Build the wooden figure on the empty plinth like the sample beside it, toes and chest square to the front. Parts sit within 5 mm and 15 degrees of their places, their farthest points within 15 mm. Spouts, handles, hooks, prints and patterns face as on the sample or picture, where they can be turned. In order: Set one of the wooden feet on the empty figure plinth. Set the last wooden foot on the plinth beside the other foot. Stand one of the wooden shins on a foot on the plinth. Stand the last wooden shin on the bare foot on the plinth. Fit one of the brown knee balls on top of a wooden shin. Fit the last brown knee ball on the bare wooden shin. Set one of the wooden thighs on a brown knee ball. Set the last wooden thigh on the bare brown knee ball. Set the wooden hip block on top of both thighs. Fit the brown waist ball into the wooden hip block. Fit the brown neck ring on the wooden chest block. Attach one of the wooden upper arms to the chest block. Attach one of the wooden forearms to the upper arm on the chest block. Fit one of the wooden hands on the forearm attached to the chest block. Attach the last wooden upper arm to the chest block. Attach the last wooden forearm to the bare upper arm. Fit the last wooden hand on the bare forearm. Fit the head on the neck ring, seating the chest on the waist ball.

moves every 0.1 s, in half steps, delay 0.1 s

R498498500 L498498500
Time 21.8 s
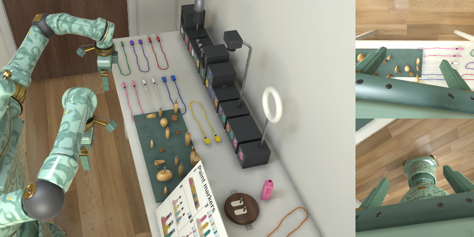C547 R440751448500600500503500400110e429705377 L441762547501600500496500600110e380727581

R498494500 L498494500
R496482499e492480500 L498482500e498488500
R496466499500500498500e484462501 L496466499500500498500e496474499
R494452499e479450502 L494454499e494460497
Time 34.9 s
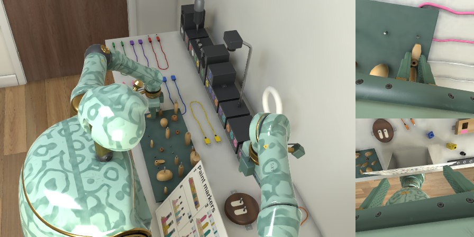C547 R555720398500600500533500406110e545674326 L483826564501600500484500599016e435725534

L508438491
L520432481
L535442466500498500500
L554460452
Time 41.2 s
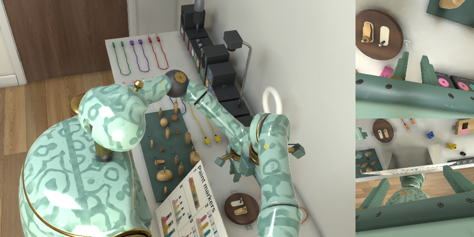C547 R555720398500600500533500406110e545674326 L560811479501600501470500595026e499724508

L429484582
L421484572500496500500e425474563
L413484560
L403484548500496502500
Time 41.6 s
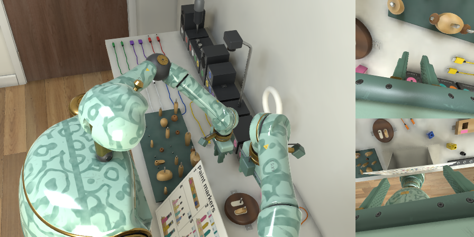C547 R555720398500600500533500406110e545674326 L544808496502600501467500595026e482719523

L395490534
L394494522500498502500
L392506511502496502500
L393518503
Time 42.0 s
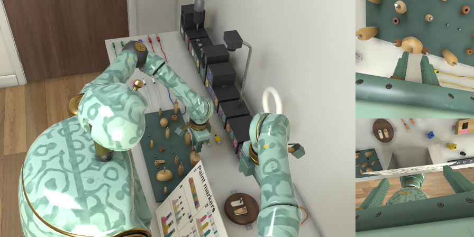C547 R555721398500600500533500406110e545674326 L522806503501600500466500594026e462717532

L393528493500498502500e415524516
L396536488
L407540486500498500500
L424544483
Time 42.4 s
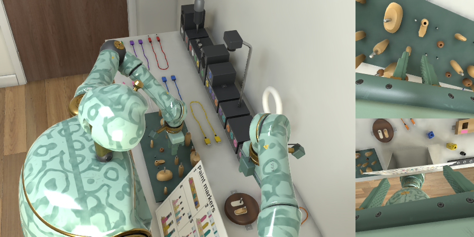C547 R555720398500600500533500406110e545674326 L500813502501600501464500593026e445722534

L448542486500498502500e472524499
L477534493
L494522499
hold
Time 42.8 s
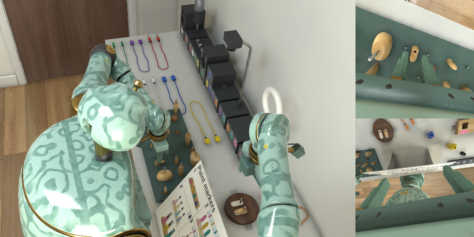C547 R555720398500600500533500406110e545674326 L490821499500600501463499593026e442726534

hold
hold
L500508500
L500518500
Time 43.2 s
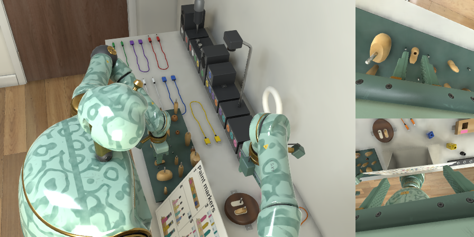C547 R555720398500600500533500406110e545674326 L491822500500600501463499593026e442726534

L500522500
L500518500
L500510498
hold
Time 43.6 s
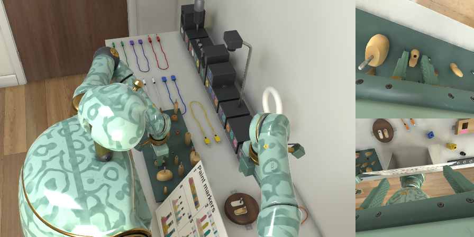C547 R555720398500600500533500406110e545674326 L491826500500600501463499593026e444728533

hold
L500498500500502498474
hold
L498500500500500500500
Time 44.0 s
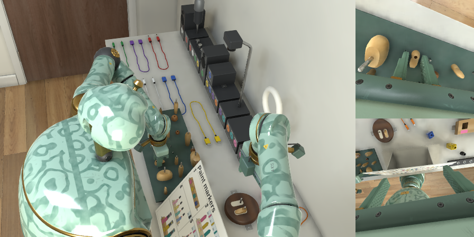C547 R555720398500600500533500406110e545674326 L491826500501600501464500593015e444728533

hold
L500498500
L500488500
L500476500
L503460496500506500500
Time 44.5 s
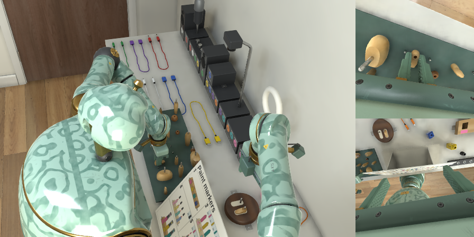C547 R555720398500600500533500406110e545674326 L491825500501600501464499593015e443727534

L509452494500512500500
L516456491500520500500
L523464486500528500500
L530464483500534500500
